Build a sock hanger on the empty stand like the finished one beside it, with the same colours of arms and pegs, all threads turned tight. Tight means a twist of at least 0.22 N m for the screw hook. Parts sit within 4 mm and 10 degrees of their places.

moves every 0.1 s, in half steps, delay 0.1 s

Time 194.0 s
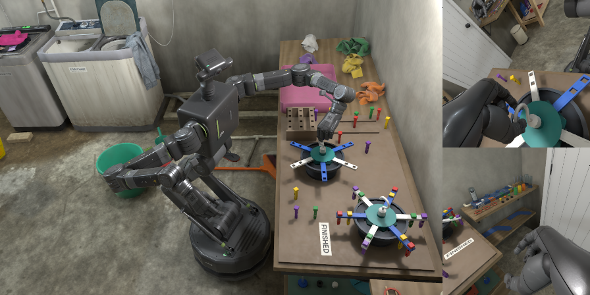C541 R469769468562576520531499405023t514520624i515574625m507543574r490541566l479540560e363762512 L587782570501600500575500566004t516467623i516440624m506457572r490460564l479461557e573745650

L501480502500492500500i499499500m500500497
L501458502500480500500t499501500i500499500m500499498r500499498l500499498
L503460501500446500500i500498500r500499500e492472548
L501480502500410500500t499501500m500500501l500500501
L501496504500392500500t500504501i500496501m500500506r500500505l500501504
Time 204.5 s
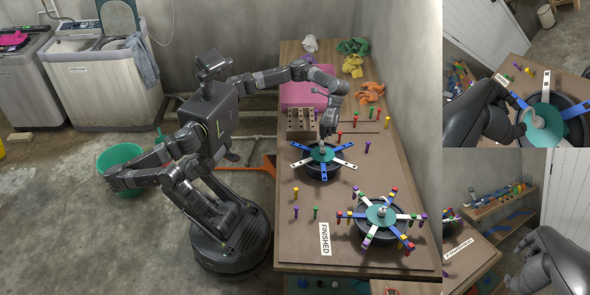C541 R469769468562576520531499405023t514520624i515574625m507543574r490541566l479540560e363762512 L587777570501600501542498591013t514473624i515434626m507456574r491460566l478461559e572742660

L500500500498400501500e481458546
L500502500498402501500
L500498500498404501500
L502498499498402501500e493456486
L502498499500400500500e495446463
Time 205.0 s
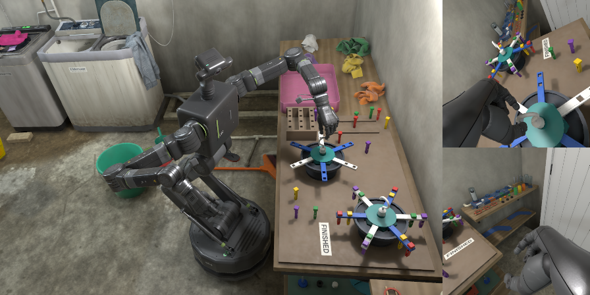C541 R468769468562576520531499405023t514520624i515574625m507543574r490541566l479540560e363761512 L587777570500600501451499587013t515473624i515434626m507456574r491460566l478461559e567730669

L502500499500394500500
L504498499500386500500e498446420
L504500499500380500500
L504498500502380499500
L503500501502380499500e492476388
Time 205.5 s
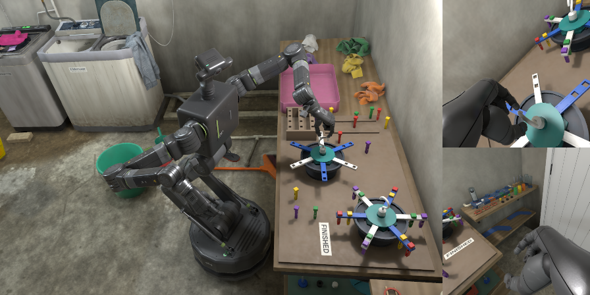C541 R468769468562576520531499405023t514520624i515574625m507543574r490541566l479540560e363762512 L587777570500600500401500512013t515473624i515434626m507456574r491460566l478461559e567719649

L503502501500378500500
L501502502501378502500e471470389
L501502502501380502500e469478394
L500510500500410500500
L500536500500454500500
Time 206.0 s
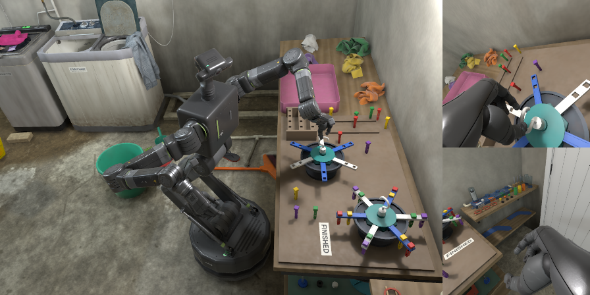C541 R469769468562576520531499405023t514520624i515574625m507543574r490541566l479540560e363762512 L587777570500600500432500427013t515473624i515434626m507456574r491460566l478461559e562714628

L501542504501514502500
L503524503501566502500
L501506504500600500500
L499498503500610500500e508484585
L498498501500612500500t500499500
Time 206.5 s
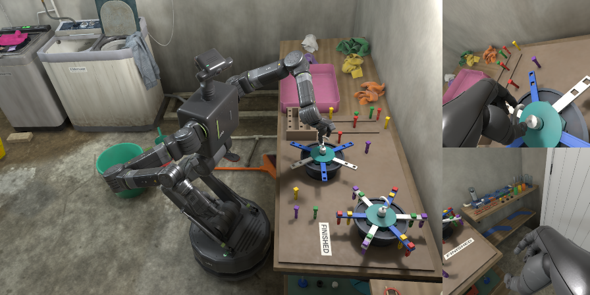C541 R469769468562576520531499405023t514520624i515574625m507543574r490541566l479540560e363761512 L587783570499600500420500440013t515473624i515433626m507456574r491460566l478461559e564717631

L500498500500610500500
L500498500498612501500i500501499e508518606
L501498502499612503500t498500500
L501498502498610501500i500502499e500532598
L501500502498606501500
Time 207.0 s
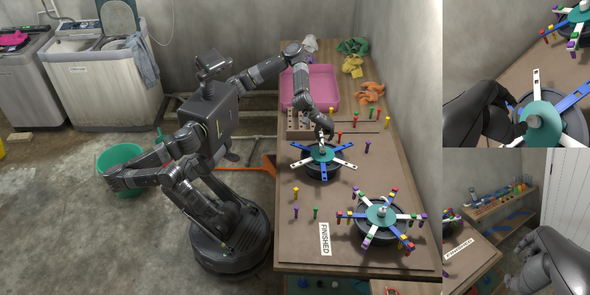C541 R469769468562576520531499405023t514520624i515574625m507543574r490541566l479540560e363761512 L587783570500600501405499531013t516472625i515433625m507456574r491460566l478461559e566718655

L503500501498600501500i500502500
L503498501498592501500t498500500
L504498500498588501500t498501500
L504498500498586501500e512556510
L504498500499586503500i501503500e521578494
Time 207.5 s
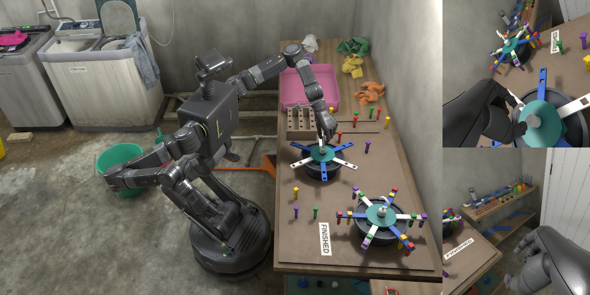C541 R468769468562576520531499405023t514520624i515574625m507543574r490541566l479540560e363761512 L587783570501600501460499592013t515472625i515433625m507456574r491460566l478461559e567728669

L503500501501592502500e524588472
L503500503500600500500
L503500503500608500500
L503500501500612500500
L500500500500596500500t498500499
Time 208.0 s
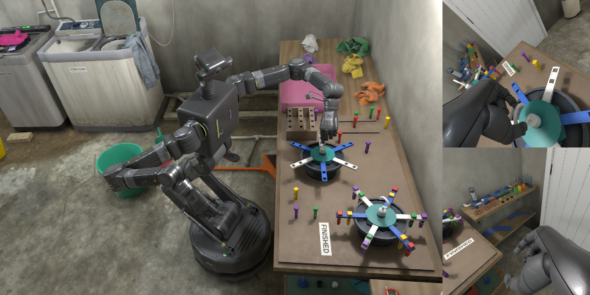C541 R469769468562576520531499405023t514520624i515574625m507543574r490541566l479540560e363761512 L587783570500600501539499592013t515473625i515434626m507456574r491460566l478461559e572745661

L500498500498558501500i500501499
hold
Li499500499
hold
hold
